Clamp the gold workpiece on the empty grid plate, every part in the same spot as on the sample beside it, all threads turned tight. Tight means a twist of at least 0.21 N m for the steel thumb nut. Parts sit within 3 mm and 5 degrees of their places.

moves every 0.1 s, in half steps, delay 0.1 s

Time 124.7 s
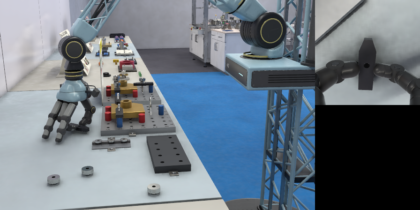C515 R431603552500600499445500416021t500475657i530611667m500519660r470612667e506450583

R528398503500524500500i500492505r500492505
R552412504501546498500i500492504r500492505
R572436507501566498500i500492504
R582462510499578497500i500493504
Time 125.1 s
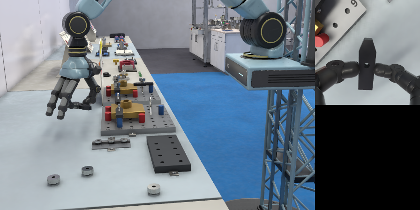C515 R436583553499600500431499427021t500475657i530602672m500519660r470603673e518436583

R586480516499582497500
R585488522501582498500
R584494524501582498500
R582498528501582498500
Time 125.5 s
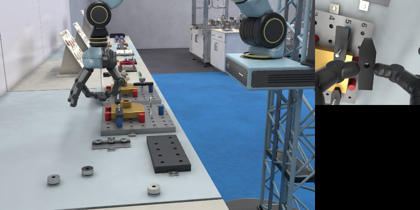C515 R455577556499600500402499479021t500475657i530595676m500519660r470600675e533425579

R580500533501582498500
R578500537500584500500
R575498542498584499500
R573498546499582497500
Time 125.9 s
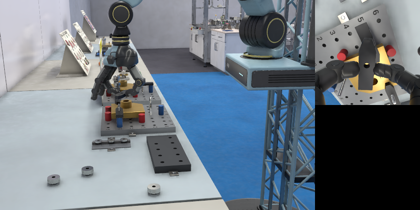C515 R472577563499600500409499541021t500475657i530595676m500519660r470600675e545418576

R571500551501582498500
R570500553501582498500
R564500555501576498500e538484499
R554502552501568498500e530488497
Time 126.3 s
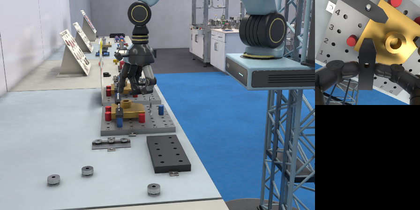C515 R488577573499600499451500587020t500475657i530595676m500519660r470600675e555413577

R538510535501548498500
R521518521501526498500
R508520511501510498500
R501516503
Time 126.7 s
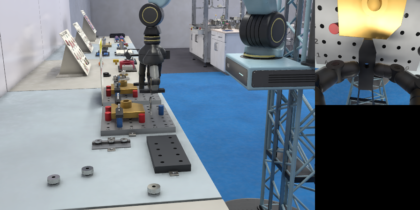C515 R497579581500600499487500599020t500475657i530595676m500519659r470600675e558412577

R500508500
hold
hold
hold
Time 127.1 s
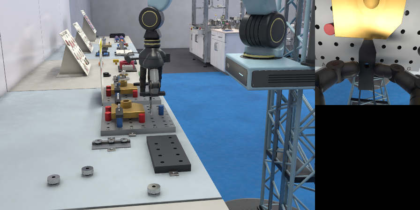C515 R497582582500600500488500599020t500475657i530595676m500519659r470600675e556413576

R497500501501500503500
R496504503
R498508504
R499512502
R500522500
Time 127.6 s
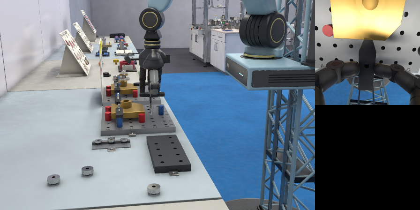C515 R496583582499600500488500599020t500475657i530595676m500519660r470600675e555413576

R500530500
R500534500
R500534500
R500520500
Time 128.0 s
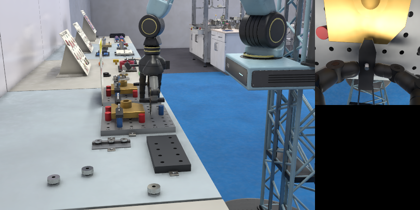C515 R496589582499600500488500599020t500475657i530595676m500519660r470600675e549417575

hold
hold
hold
hold
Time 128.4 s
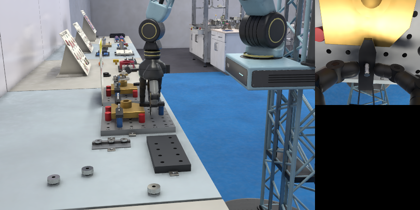C515 R496592582499600500488500599020t500475657i530595676m500519659r470600675e546418574

R500502500t500503499m500494498
Rt500501500m500499500
Rt500499500m500501500
hold
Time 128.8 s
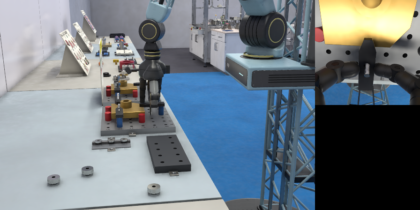C515 R496592582499600500488500599021t500475657i530595676m500520660r470600675e546418575

Rt500499499m500501499
Rt500499499
R502498501t500495500i500502499m500505499r500502499
R500492500t500494501i500515492m500507500r500513492
R500478500t500496501i500522487m500505501r500518488
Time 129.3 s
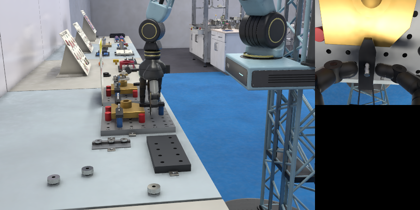C515 R496592582499600500488500599029t500472657i530596676m500524659r470601674e546418575

R499464497t500499501i500522486r500517488
R493448487500498500500t500501500i500514490r500512491
R480436472500494500500i500508493r500508493
R462440443501486498500i500505496r500505496
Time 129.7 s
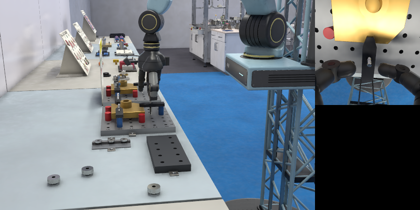C515 R495583580499600500487500599035t500469658i530621661m500528660r470621660e553414575

R445452414501478498500i500504497r500502498
R433472397501476498500r500505496
R430486393500474500500
R430498393500474500500r500502498
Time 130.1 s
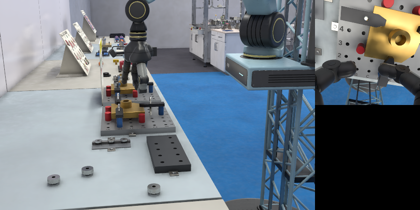C515 R483574562500600501472499596034t500470658i530624658m500528660r470624658e557414570

R430506393500474500500
R430516393497476501500
R430524398497476501500
R433540402497476501500
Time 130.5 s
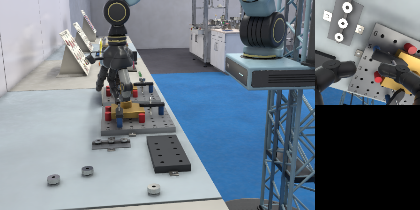C515 R467576539500600501454499589034t500470658i530625657m500528660r470624657e549423558

R439556407499478502500
R451572428499484502500
R466580452496488503500
R481570475496494503500
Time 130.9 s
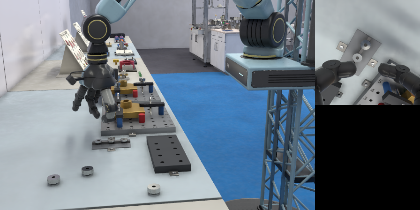C515 R456589521500600501441499581034t500470658i530625657m500528660r470624657e537437547

R493552492
R500532500
R501518503
R499508502
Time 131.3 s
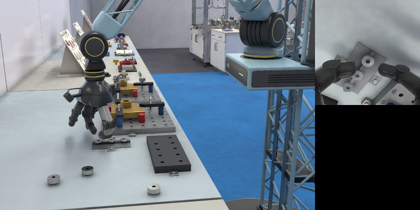C515 R454599519500600500440500580034t500470658i530625657m500528660r470624657e531445543

hold
hold
R502500501
hold
hold
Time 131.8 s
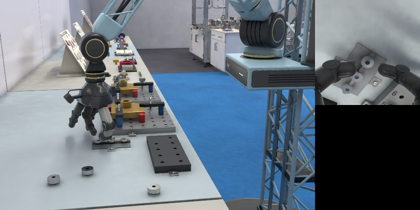C515 R454600519499600500440500580034t500470658i530625657m500528660r470624657e530446543

R499502502
R497508501501498498500
R497522501
R499534502
R500528500
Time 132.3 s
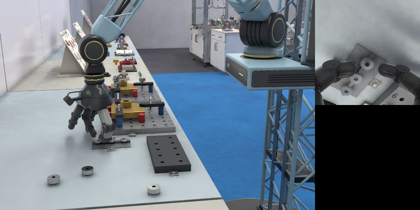C515 R454602519500600500439500579034t500470658i530625657m500528660r470624657e529447542

R500516500
hold
hold
Rt500503500m500497500
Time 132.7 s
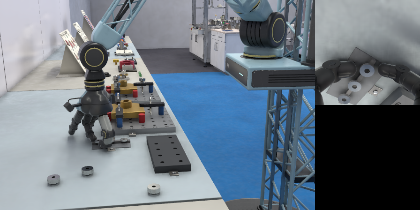C515 R454606519500600500439500580034t500470658i530625657m500527660r470624657e527450542

Rt500505500m500495500
hold
Rm500496500
Rt500503501m500496501
Rm500496501
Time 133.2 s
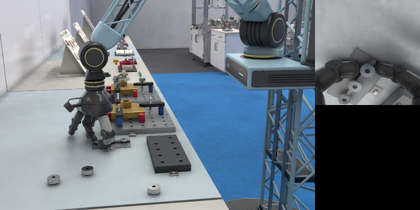C515 R454606519500600500439500580025t500474657i530625657m500522659r470624657e527450542

Rt500503500m500496500
Rt500504500m500495500
Rt500500499i500499501m500498499
Rt500501499i500494505m500496498r500495504
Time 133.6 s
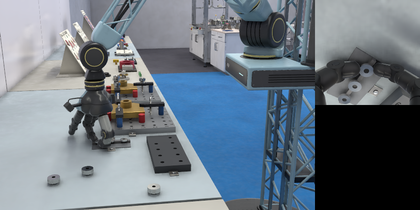C515 R454606519500600500439500580019t500476658i530625657m500519660r470624657e527450542

Ri500493506r500493506
Rt500503499i500492506m500495498r500492506
Ri500492506r500492506
Ri500492506r500492506
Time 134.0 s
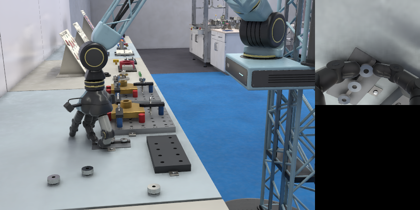C515 R454606519500600500439500580019t500476657i530618662m500518659r470618662e527450542

Ri500492505r500492505
R502492501498500499500i500492505r500492505
R504472502i500492505r500492505
R504444511498492499500i500492505r500492505
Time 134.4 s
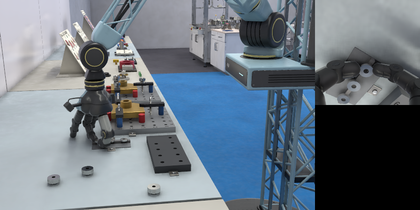C515 R453605519500600501439499580018t500476657i530612667m500518659r470612666e528449542

R507418526500482500500i500493504r500493504
R516412548500464500500i500493504r500493504
R525422575500444500500
R531440594501430498500
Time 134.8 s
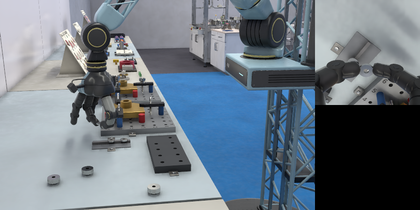C515 R455590524499600500428499570018t500476657i530603672m500518659r470603672e533438550

R533460604501422498500
R533478604501420498500
R532488601501424498500
R525500580501440498500
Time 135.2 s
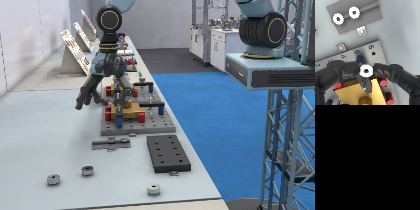C515 R462581546499600500402499520018t500476657i530600674m500518659r470600673e537425570

R518514549501462498500
R509522522501480498500
R503520508
R499512502
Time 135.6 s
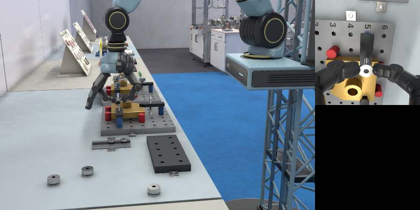C515 R467583558500600499401500487018t500476657i530600674m500518659r470600674e536423580

hold
R500502500
hold
hold
R500502500502500501500
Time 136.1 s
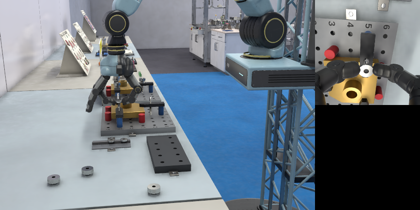C515 R467584558500600500401500487018t500476657i530600674m500518659r470600674e535424579

R498506499
R499510497
R500512500
R502520501
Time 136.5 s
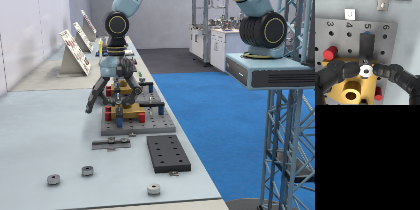C515 R466586558500600500401500487018t500476657i530600674m500518659r470600674e534424578

R500526500
R498520499
hold
hold
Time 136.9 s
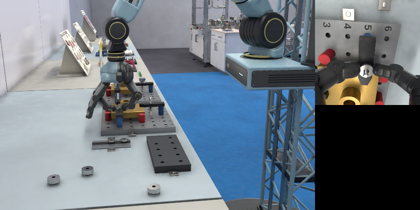C515 R466590558500600500401500487018t500477657i530600674m500518659r470600674e531426577

Rt500501500m500498499
R500500500t500499500m500499500
Rm500501500
Rt500499500
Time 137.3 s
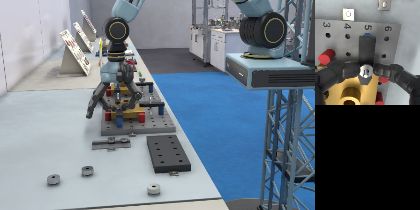C515 R466590558500600500401500487019t500476657i530600674m500518660r470600674e531426577

Rt500499500m500501500
Rt500498500m500501500
Rt500494500i500502499m500506499r500502499
R500496500t500492501i500513493m500508500r500513493
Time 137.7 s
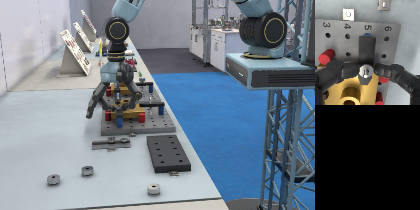C515 R466590558500600500401500487021t500475656i530600674m500520660r470600674e531426577

R502482501t500494501i500516490r500518489
R501466498500498500500t500498501i500516489r500516489e522484500
R498458486500482500500t500501501i500512490r500510492
R497460470500464500500i500509493r500507494
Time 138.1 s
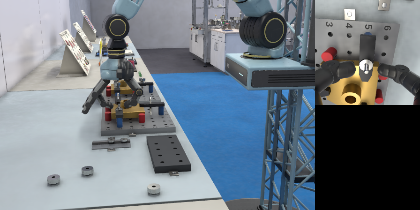C515 R467586557500600500401500487035t500469657i530615665m500527660r470616664e534425578

R497474452500442500500r500505496
R497486438500426500500i500503498r500503497
R496498433501420498500
R494504432501420498500r500501499
